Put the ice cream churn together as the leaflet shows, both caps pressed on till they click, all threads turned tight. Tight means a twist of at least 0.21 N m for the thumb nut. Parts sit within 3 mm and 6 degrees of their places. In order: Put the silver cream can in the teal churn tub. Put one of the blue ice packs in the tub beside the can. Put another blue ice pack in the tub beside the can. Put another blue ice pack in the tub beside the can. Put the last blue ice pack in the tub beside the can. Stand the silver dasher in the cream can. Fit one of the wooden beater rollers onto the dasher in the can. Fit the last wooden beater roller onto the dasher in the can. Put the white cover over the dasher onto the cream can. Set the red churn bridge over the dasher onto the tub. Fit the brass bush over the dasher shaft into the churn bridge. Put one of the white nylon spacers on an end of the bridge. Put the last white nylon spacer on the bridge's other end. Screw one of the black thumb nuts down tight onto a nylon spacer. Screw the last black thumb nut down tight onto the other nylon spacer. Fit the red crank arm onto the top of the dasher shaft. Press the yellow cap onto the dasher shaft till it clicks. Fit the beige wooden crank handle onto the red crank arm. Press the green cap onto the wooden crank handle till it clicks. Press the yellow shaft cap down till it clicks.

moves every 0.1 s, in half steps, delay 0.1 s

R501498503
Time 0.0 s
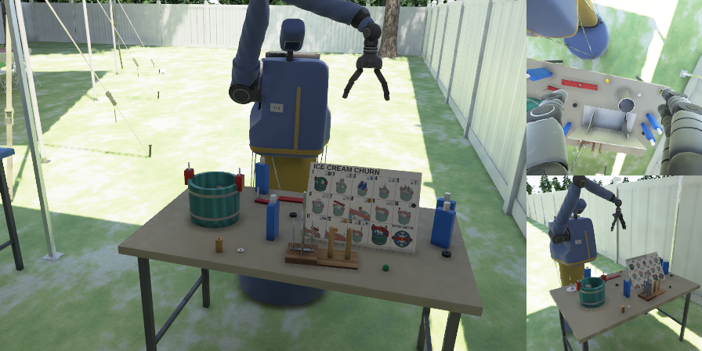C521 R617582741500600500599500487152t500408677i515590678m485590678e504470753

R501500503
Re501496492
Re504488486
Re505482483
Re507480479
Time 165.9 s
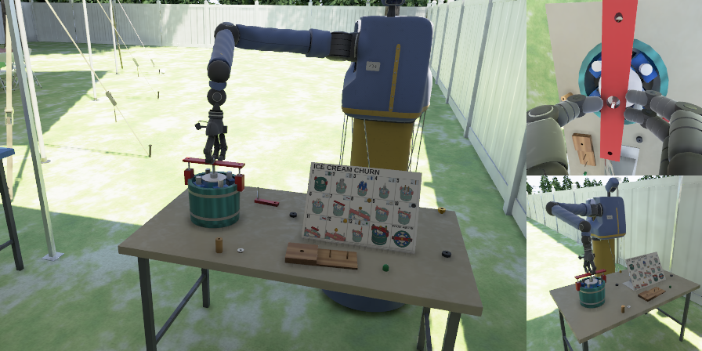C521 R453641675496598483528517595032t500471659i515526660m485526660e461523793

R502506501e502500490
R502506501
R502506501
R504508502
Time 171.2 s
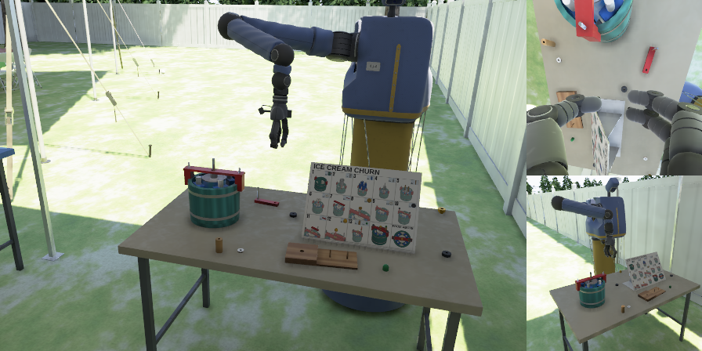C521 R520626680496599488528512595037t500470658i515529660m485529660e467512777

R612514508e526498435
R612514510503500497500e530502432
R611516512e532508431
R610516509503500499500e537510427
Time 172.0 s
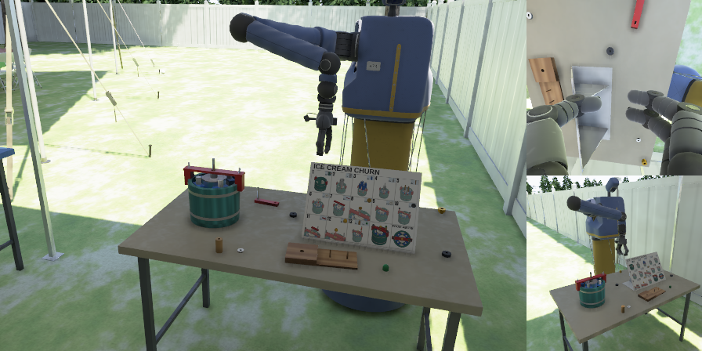C521 R566634683497600492528509596037t500470658i515529660m485529660e483513744

R612514508e570484420
R612516510503498499500e570508421
R612516510e568518425
R610514509503500497500e573520429
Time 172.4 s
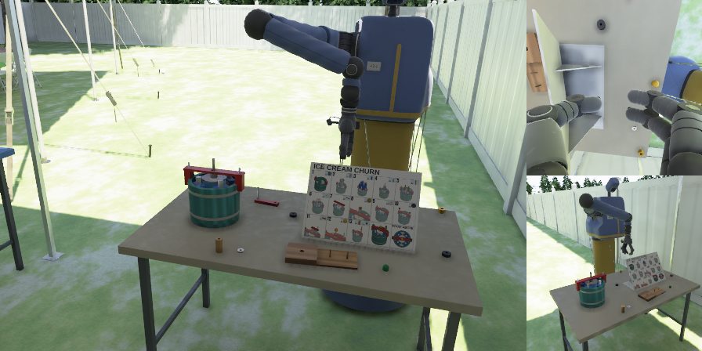C521 R590638685498600494528507596037t500470658i515529660m485529660e500509725

R609516511e578518432
R612516510e580524432
R613516511503500499500e588526434
R612516510e586526439
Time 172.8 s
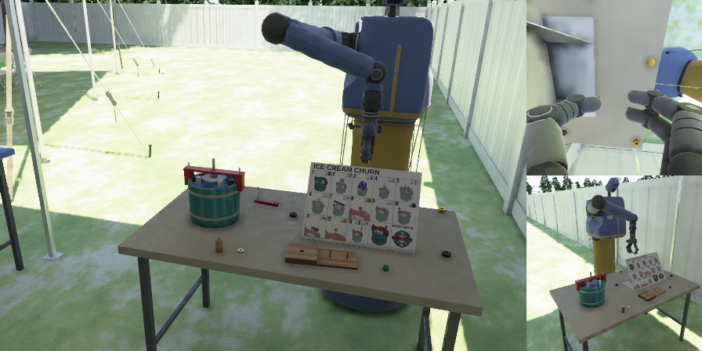C521 R613641687498600496528505596037t500470658i515529660m485529660e518512709

R612518510e586526444
R612514510501500498500e588526449
R610516509503500499500e595526452
R609516511e595528457
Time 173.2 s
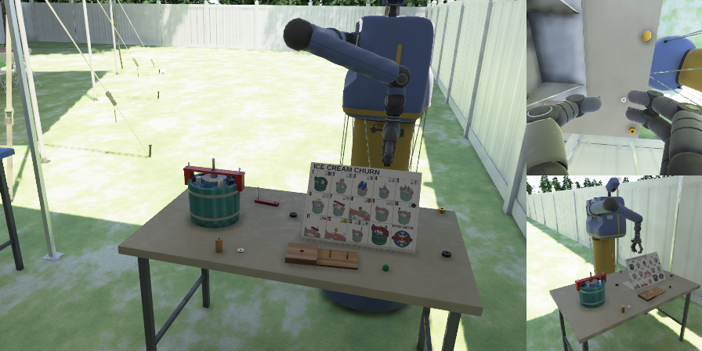C521 R636645689499600497528503596037t500470658i515529660m485529660e539517696

R612518510503500499500e596530461
R612518510e591532466
R610522509501498498500e594534471
R607528510501500498500e594536476
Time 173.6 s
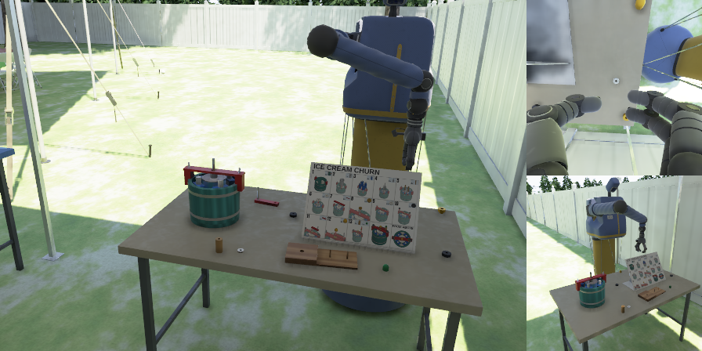C521 R659649691499600500528501596037t500470658i515529660m485529660e561523687

R605538509501500498500e592544479
R602544508501500498500e592544484
R594554509501500498500
R588564508501500498500
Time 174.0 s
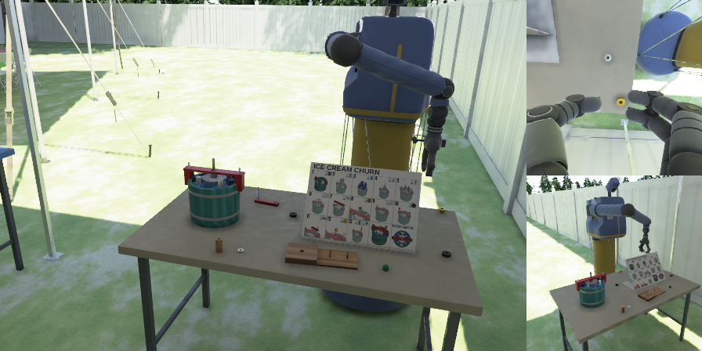C521 R681657692500600501528499596037t500470658i515529660m485529660e582531682

R576578507501500498500
R562588508501500498500
R543596506501500498500
R524596504
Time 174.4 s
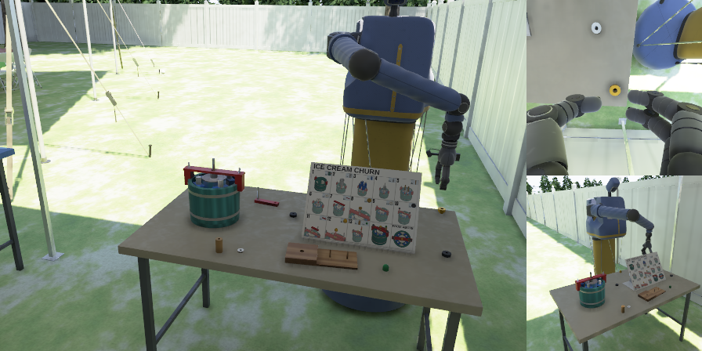C521 R698673693500600503528497596037t500470658i515529660m485529660e599545682

R512582503e511574509
R504558502e499558508
R499532502
R497510501
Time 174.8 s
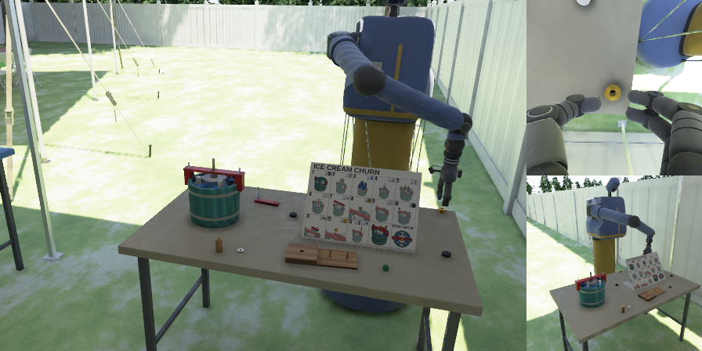C521 R701691694500600503528497596037t500470658i515529660m485529660e604559683

hold
hold
R501498503
hold
hold
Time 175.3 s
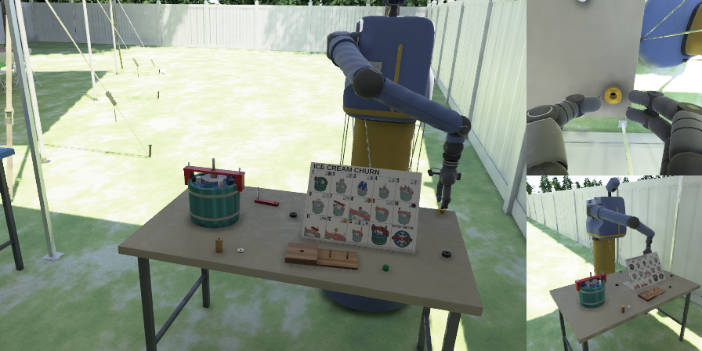C521 R701692694501600503528497596037t500470658i515529660m485529660e604560684

hold
hold
R497500503
hold
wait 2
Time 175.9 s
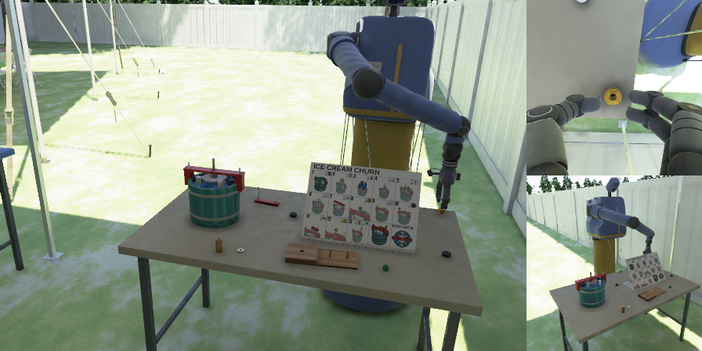C521 R701693694501600503528497596037t500470658i515529660m485529660e603560684

R499516497e489534506
R499532493e482562512
R498538495e484558512
R500528500500500500500
